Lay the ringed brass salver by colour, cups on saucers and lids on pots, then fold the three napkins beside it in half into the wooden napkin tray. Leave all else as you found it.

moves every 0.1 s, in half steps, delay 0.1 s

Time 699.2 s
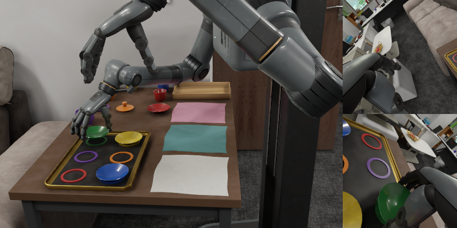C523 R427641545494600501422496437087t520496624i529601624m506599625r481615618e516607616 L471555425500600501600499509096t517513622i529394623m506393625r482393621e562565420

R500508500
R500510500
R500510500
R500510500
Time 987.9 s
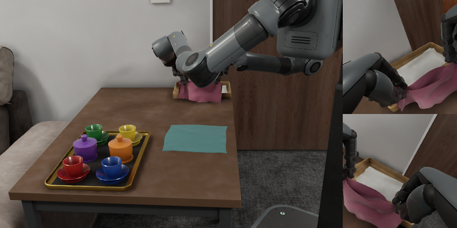C523 R539629639475596511504490599000t515539621i524550625m506551621r486543556e633611633 L507629642527596505483510402000t515461623i524448625m506444622r486457556e516585532

R505504543 L505504543
R508504541497500501500 L505504543
R508504541 L506504541
R507506539 L507506539
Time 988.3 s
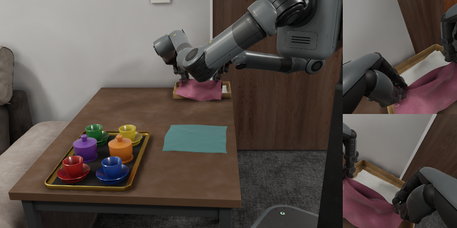C523 R541630648474596510504491599000t515539621i524550625m506551621r486543556e637610636 L508630652527596504482509402000t515461623i524448625m506444622r486457556e516584542

R507510539 L505510538497498501500
R507516537498500499500e514494518 L503516537
R504520534 L504520536497500501500
R502524533497500501500 L505526532
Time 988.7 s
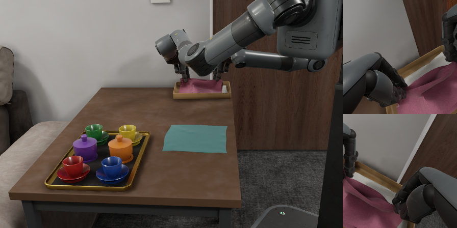C523 R542632656475596509504492600000t515539621i524550625m506551621r486543556e640609639 L509632660527596503482508402000t515461623i524448625m506444622r486457556e518582552

R503528531496500500500 L504528529497500501500
R505532527496500500500 L502530529496500500500
R505530526497500501500 L503530527
R503524520497500501500 L503524520497500501500
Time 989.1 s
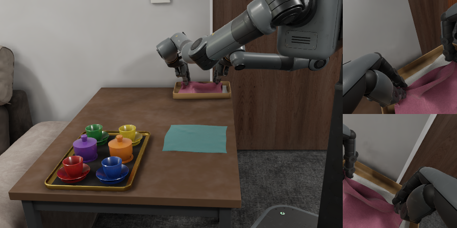C523 R543638663474596506504494600000t515539621i524550625m506551621r486543556e643608641 L509638667527596500482505402000t515461623i524448625m506444622r486457556e522579562

R501516513 L502516511
L500508504
hold
hold
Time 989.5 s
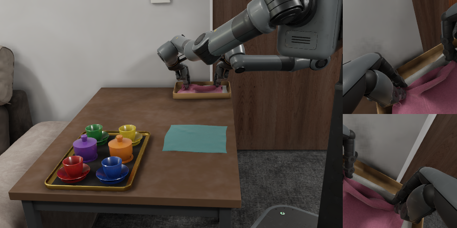C523 R543642666474596505504496600000t515539621i524550625m506551621r486543556e644608642 L510643670526596499482504402000t515461623i524448625m506444622r486457556e525577568

R500500500
R500500500498500499500t504516494i499486494m500497499
R502502501t504509496i499494497m500501500r500499502 L501500503t504486494i499509496m500501499r500501502
R502502501t503496500i501508500m500510502r500499505 L501502503502498501500t503502499i501495499m500493501r500501505
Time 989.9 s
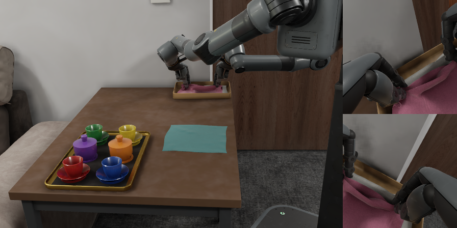C523 R543642666474596505504496600000t515540621i524550625m506551621r486543556e644608642 L510642670526597499482504402000t515461623i524448625m506444622r486457556e525577568

R502502501503502499500t501484503i502521501m500516503r500498509 L501502503t502513500i501486500m500488502r500502509
R501502503504502500500t501483503m500515503r500499508 L499502502504500500500t502516501i502483500m500488503r500501508
R499500502504500500500i501513500 Li501486500m500492502
R500500500504500500500 L502500501504500500500t500506501i501494500m500497501
